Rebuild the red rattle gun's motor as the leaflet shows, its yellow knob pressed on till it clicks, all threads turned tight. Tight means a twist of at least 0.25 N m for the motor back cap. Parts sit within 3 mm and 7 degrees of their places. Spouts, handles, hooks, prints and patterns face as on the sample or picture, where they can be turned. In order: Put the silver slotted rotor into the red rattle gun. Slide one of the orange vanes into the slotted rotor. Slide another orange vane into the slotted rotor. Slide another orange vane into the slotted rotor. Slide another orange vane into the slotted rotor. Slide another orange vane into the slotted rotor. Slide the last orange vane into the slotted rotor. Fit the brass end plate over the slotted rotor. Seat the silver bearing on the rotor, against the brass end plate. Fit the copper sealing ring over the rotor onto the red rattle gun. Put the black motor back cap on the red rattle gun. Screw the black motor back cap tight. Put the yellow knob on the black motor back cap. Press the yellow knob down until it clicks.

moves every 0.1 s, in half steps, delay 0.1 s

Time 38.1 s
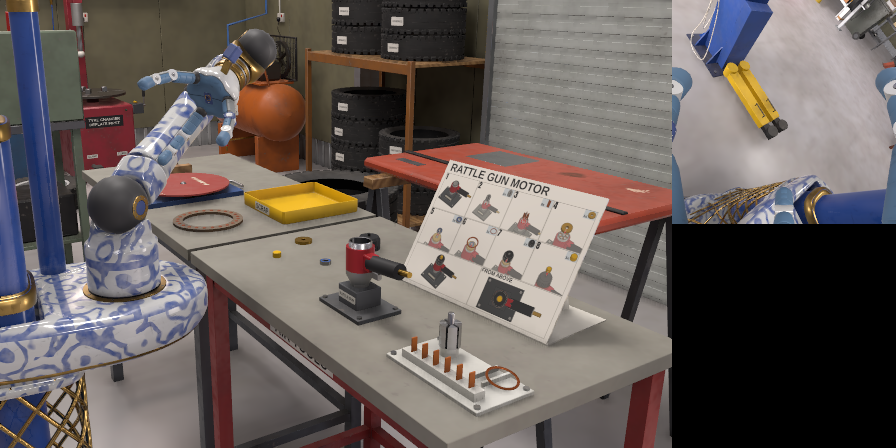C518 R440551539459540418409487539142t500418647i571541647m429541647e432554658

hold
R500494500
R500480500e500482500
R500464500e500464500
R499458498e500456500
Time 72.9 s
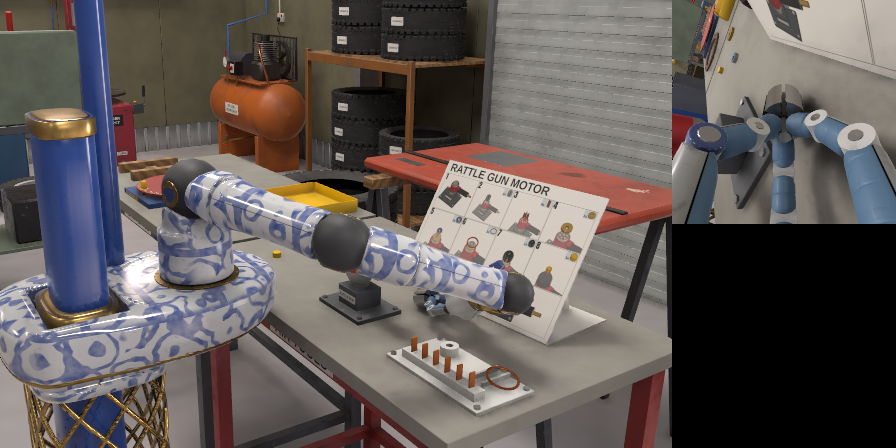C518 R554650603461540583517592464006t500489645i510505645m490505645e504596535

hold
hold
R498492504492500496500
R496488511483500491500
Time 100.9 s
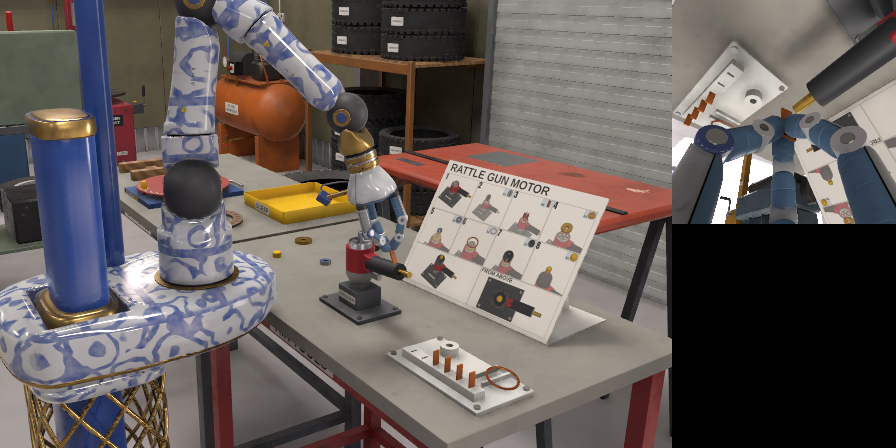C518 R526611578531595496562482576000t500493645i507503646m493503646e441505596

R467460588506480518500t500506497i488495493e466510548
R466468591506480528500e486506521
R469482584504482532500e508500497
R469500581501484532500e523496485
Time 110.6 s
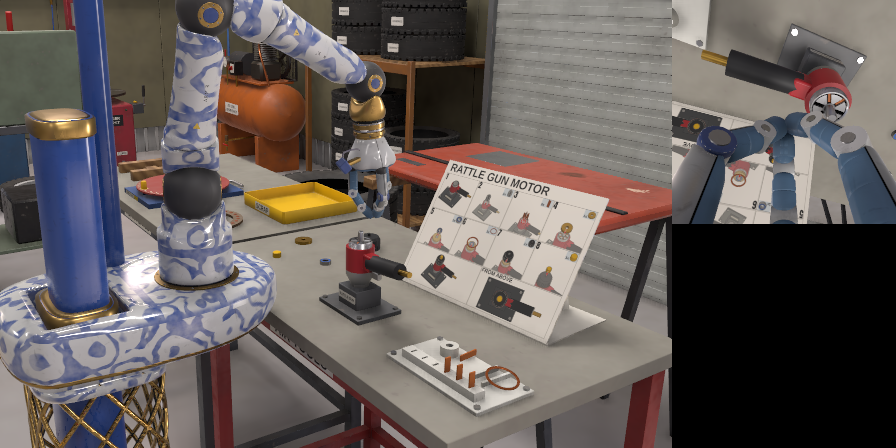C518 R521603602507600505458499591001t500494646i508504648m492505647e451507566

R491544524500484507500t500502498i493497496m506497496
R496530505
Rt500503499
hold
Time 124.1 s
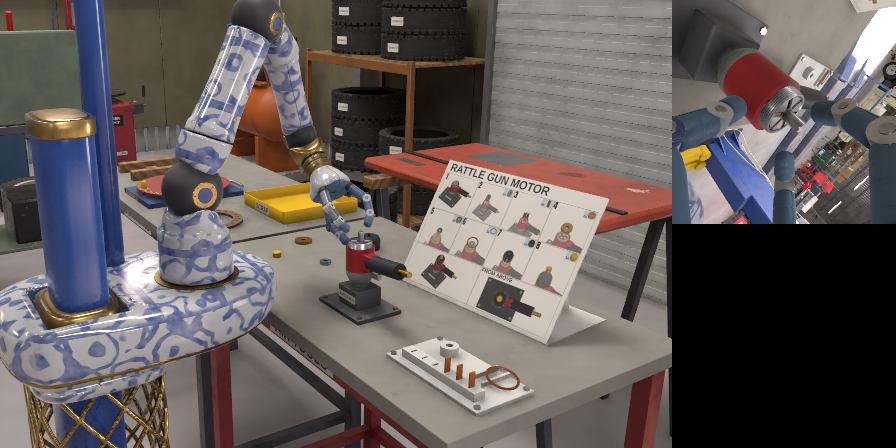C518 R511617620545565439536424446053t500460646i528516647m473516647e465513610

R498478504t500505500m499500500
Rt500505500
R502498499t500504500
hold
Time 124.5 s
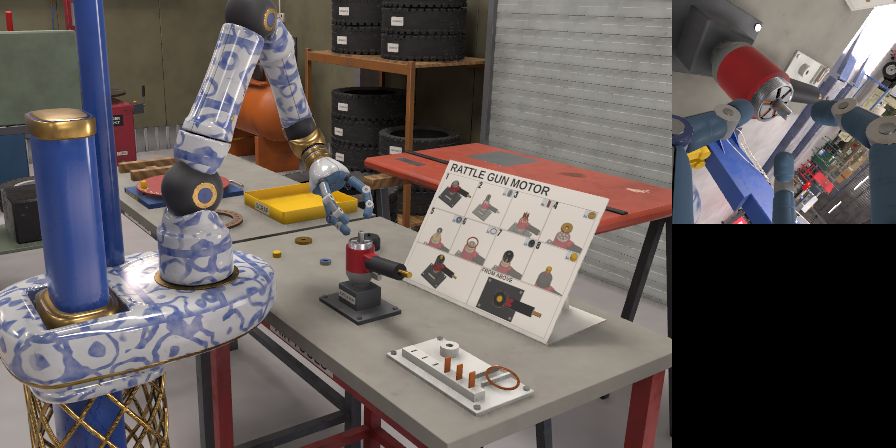C518 R511613620545565439536424446050t500466646i528516647m472516647e462511608

R499496496501498502500t500502500i497498500m503499500
R498488481506492508500t500507500i492496500m507496500
R498478461514488515500t500512500i490494500m510494500
R499480443524482522500t500511500i495497500m504497500
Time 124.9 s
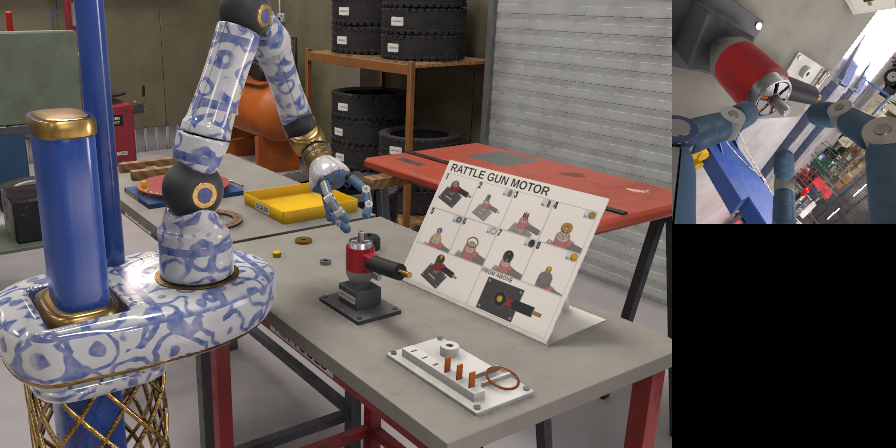C518 R511612618545568443541427445040t500471647i524514647m476514647e460510606

R501488439535478526500t500505500i495497500m505497500
R504496442541478527500i497498499m503498499
R506498442544476524500t500504498i492496497m508496497
R511500442543472523500t500501500i498499500m501499500
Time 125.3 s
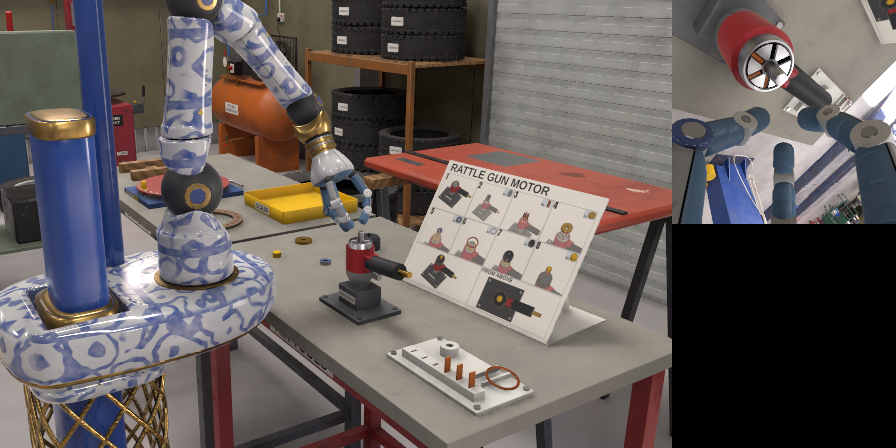C518 R511610606538587469561452437026t500479646i518510646m482510646e439504589

R514502436539470521500t500504499i496498499m504498499
R523506422525462513500t500499501i503501501m498501501
R530512407508456507500
R534518396490452503500
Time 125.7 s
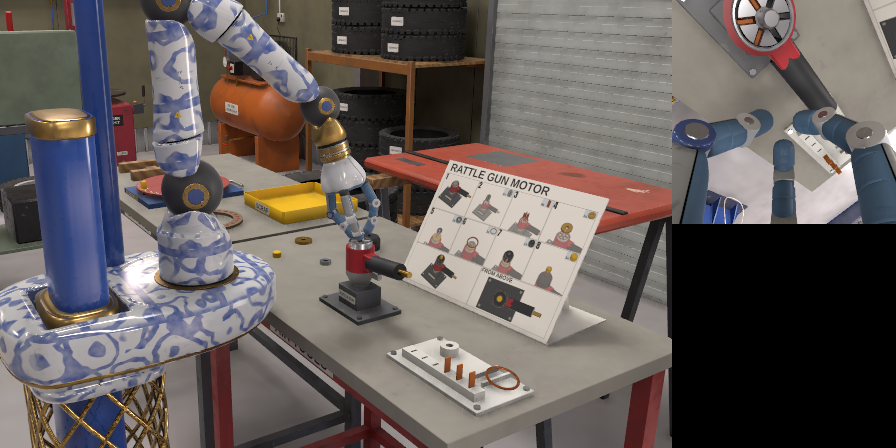C518 R515611592530595499580474445020t500481646i515509646m485509646e430504582

R538522395477452500500m499501501
R544526399472452499500
R548528401473450501500
R553532402472450503500
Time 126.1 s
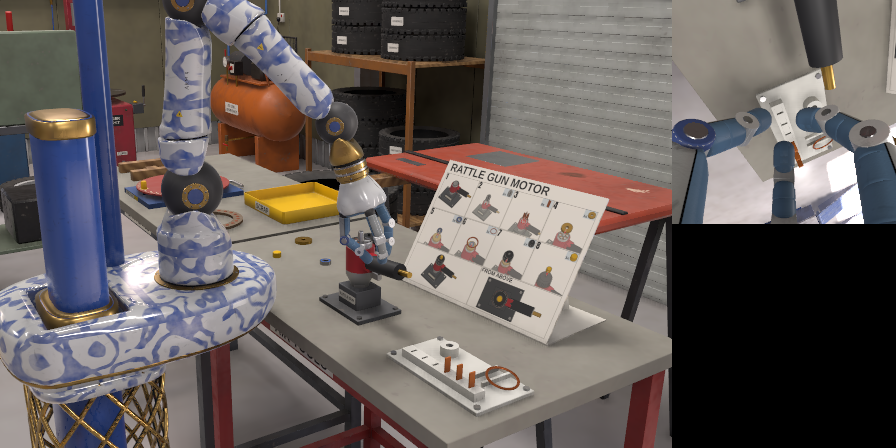C518 R523616570531595495593469480024t500480646i517510646m483510647e440504582

R556536405472450503500
R559540405476450508500
R559542412482452513500
R559546422493456523500
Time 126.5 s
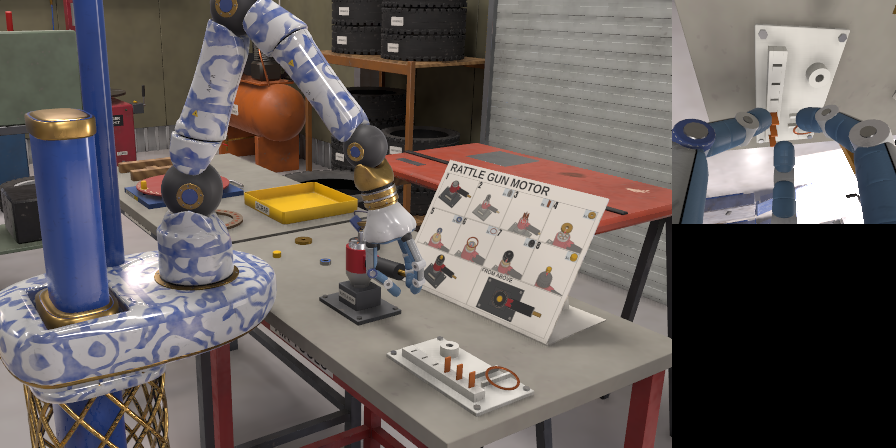C518 R534623549529595490595473518024t500480646i517510646m483510647e460507583

R556548432500460533500
R552556440506462538500
R546562448508466534500
R532560466507476522500
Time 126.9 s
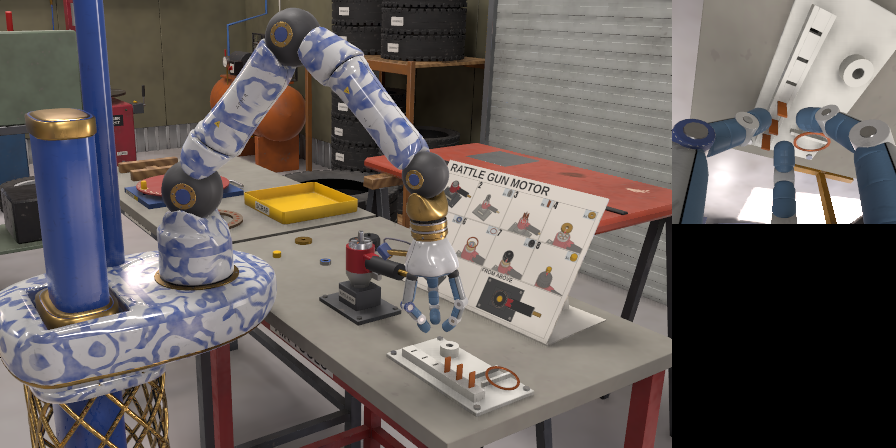C518 R545634535508600497589495544024t500480646i517509646m483510647e484519574

R515552483503484510500
R505530496501492502500
R500510500
hold
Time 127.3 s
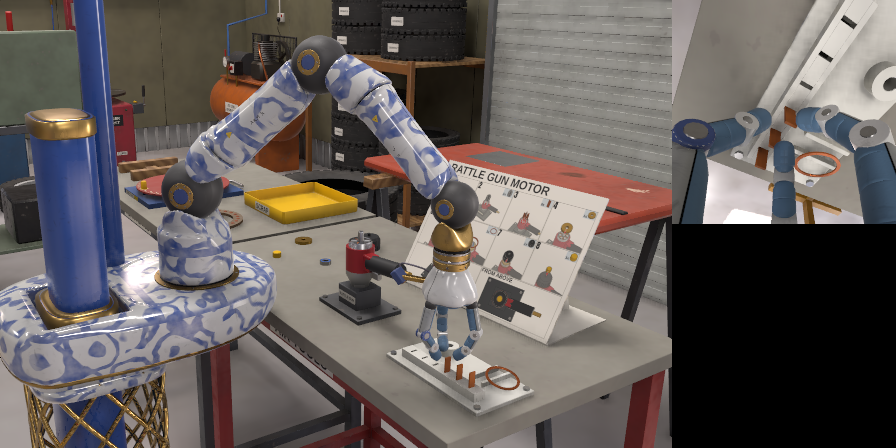C518 R548643532500600500585500553024t500480646i517510646m483510647e495530568

hold
hold
hold
R500510500t500505500i496498500m505497500
R503520500
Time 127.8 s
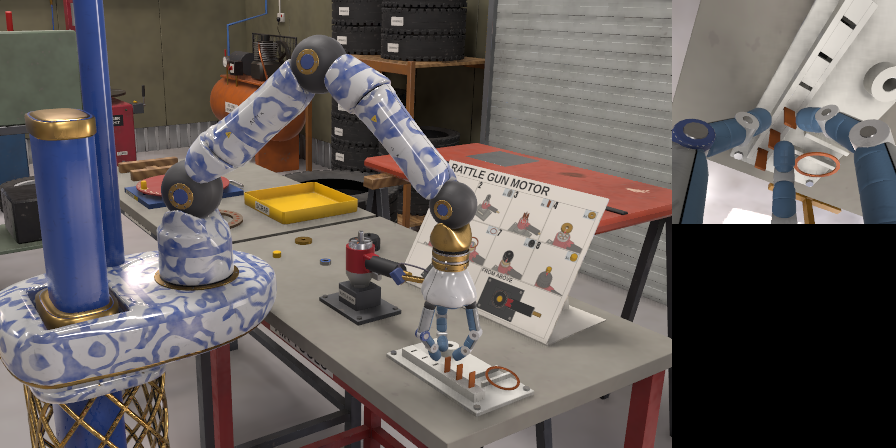C518 R548643532501600500585500553024t500480646i517509646m483510647e495530568

R503520500t500505500i496498500m505497500
R500514500t500505500i496498500m505497500
Rt500505500i496498500m504497500
Rt500504500i496498500
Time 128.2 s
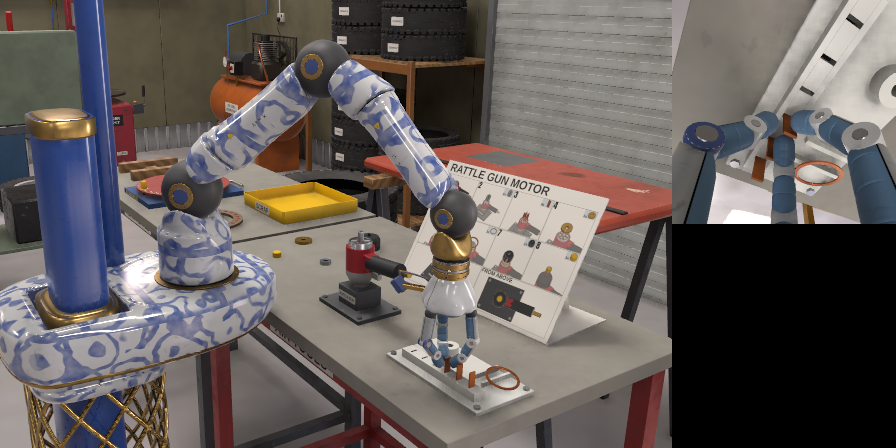C518 R548647532500600500585500553011t500487647i513507647m489506647e496532567

Rt500502499i497498499m504498498
Rt500505497i493496496m508496495
Rt500501500i499499500m501500500
Rt500499501i499500501m499501501
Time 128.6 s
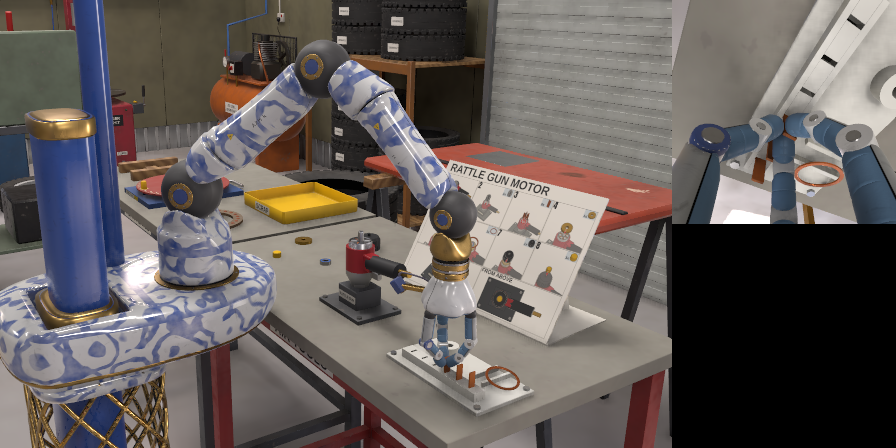C518 R548647532501600500585500553002t500491645i509504645m493504645e496532567

Rt500499500i498500499m502499499
R500496500500498500500t500499500i499500500m500501500
R500492500
R500488500t500500501m499501501
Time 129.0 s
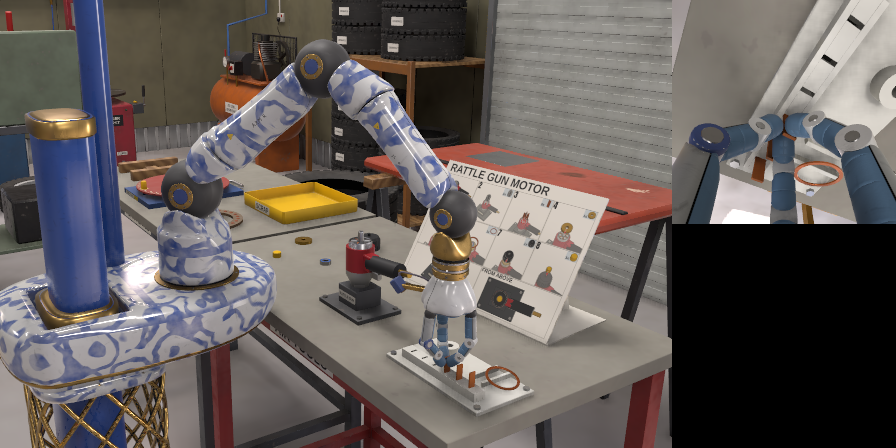C518 R548646532501600500584500554004t500490646i509505646m492504646e496532567

R500486500
R500488500i499500500
hold
hold
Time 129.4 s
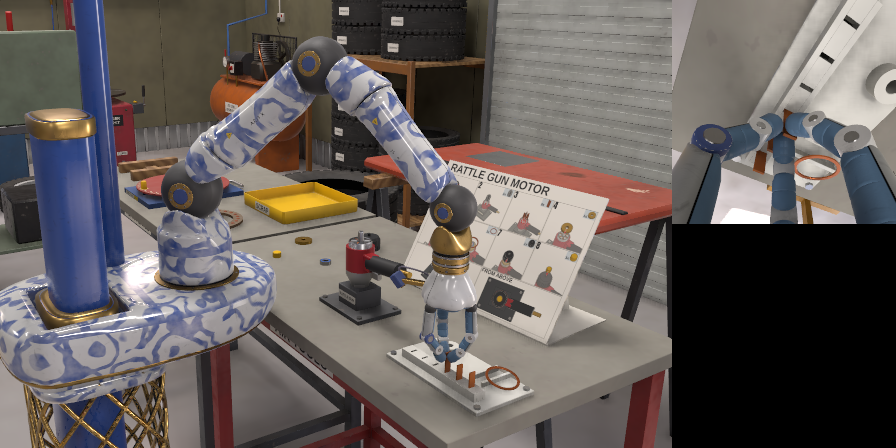C518 R548644532501600500584500554005t500490647i509505647m491505647e495530568

hold
Ri496498499m504498498
hold
Ri496498498m504498498
Ri495498498m505498498
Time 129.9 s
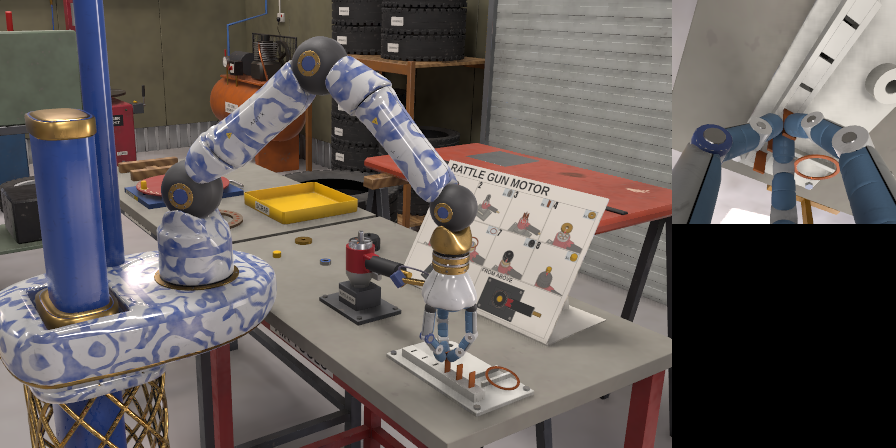C518 R548644532501600500584500554003t500490647i508504647m492504647e495530568

R500500500m505499498
Ri495499498m506500498
Ri494500498
hold
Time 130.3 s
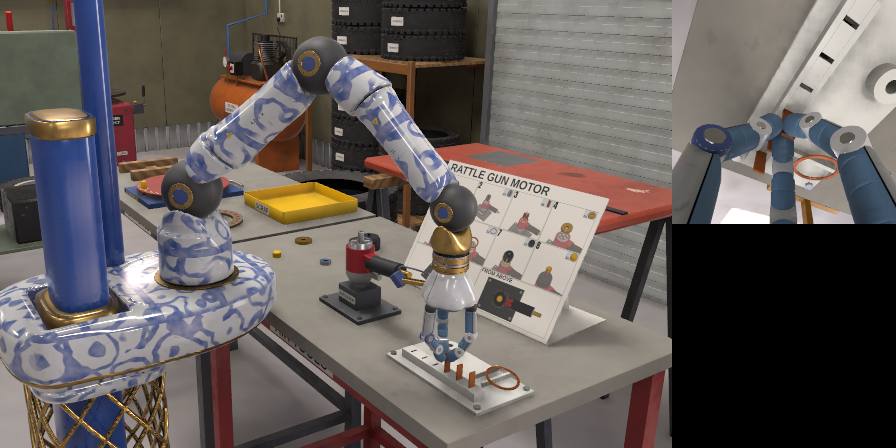C518 R548644532501600500584500554002t500490647i507503647m492504647e495530568

hold
R500476500
R498450504499496498500
R491432522494484489500
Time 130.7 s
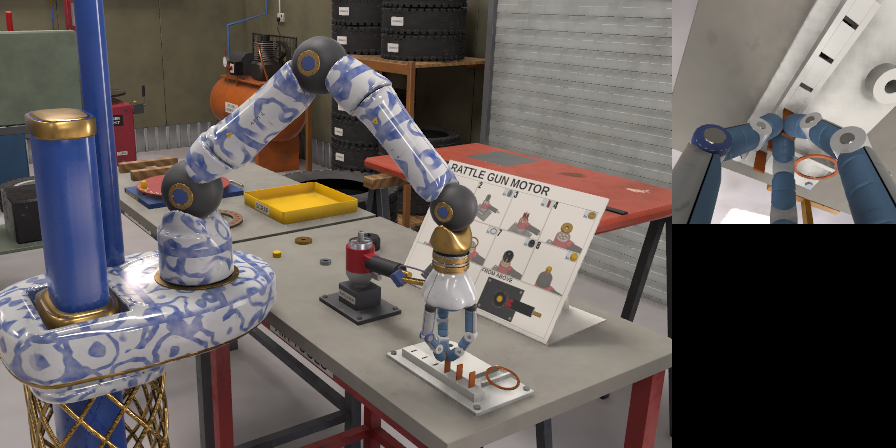C518 R548644532500600500584500554002t500490647i507504647m492504647e494530568

R483424541490470480500
R475430557484464472500
R472442562483462471500
R469448569484458472500
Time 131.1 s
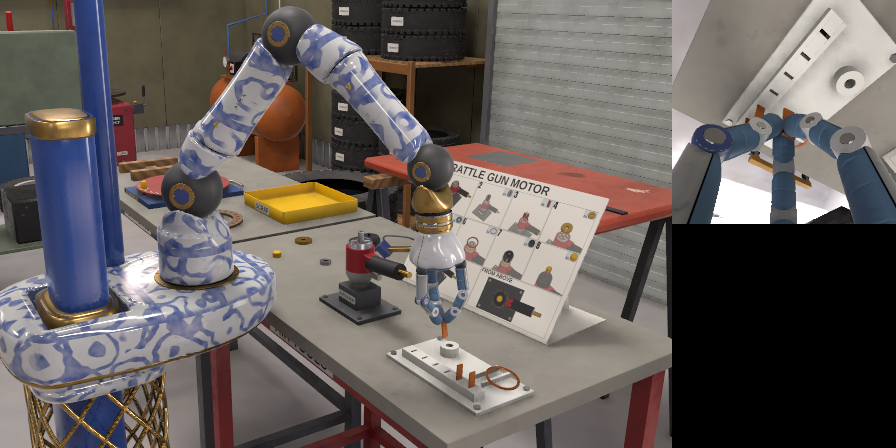C518 R546628539514599494573494568002t500490647i507504647m492504647e480517574

R468448577486454478500
R466450584487452490500
R467452588490450500500
R465454589491448504500
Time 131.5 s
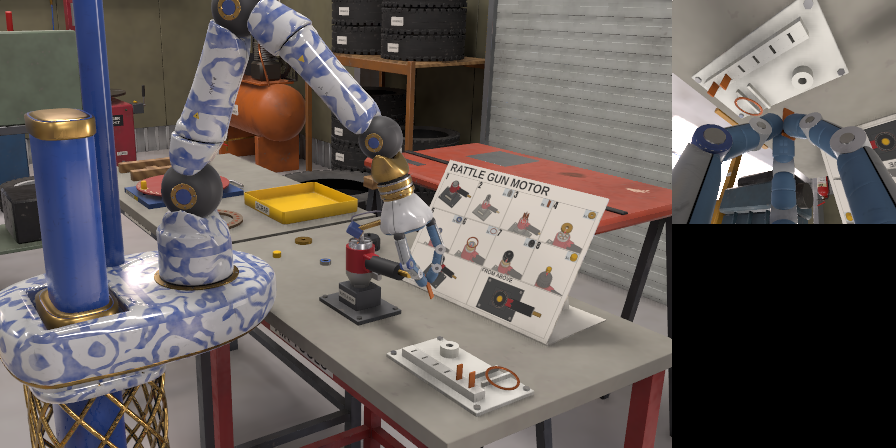C518 R539617555532594491546493589002t500490647i507504647m492504647e459507581

R465456589492446506500
R465460592492446506500
R465464592492446506500
R465468592494448512500
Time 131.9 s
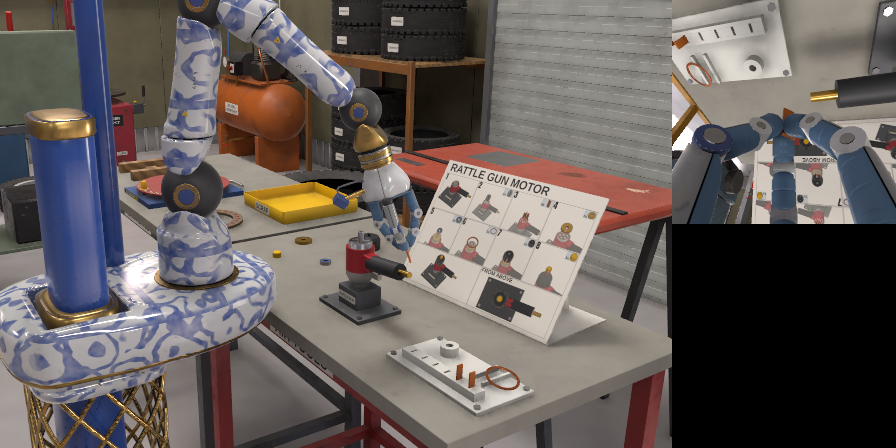C518 R532607574532595497509500600002t500490647i507504647m492504647e444504584

R466472591496452518500
R472480589496456528500
R473488586497458535500
R473504583495460536500
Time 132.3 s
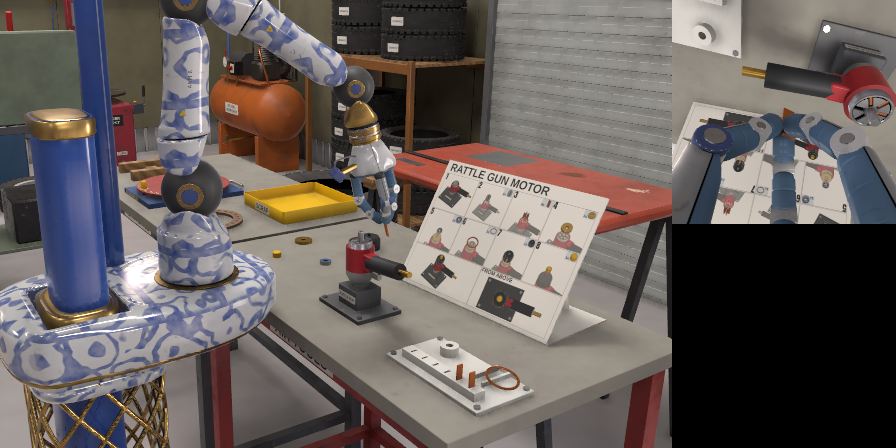C518 R524602594521598502474504596002t500490647i507504647m492504647e439503585

R475520577496464531500
R483536551497476520500
R493544523499486508500
R496532505
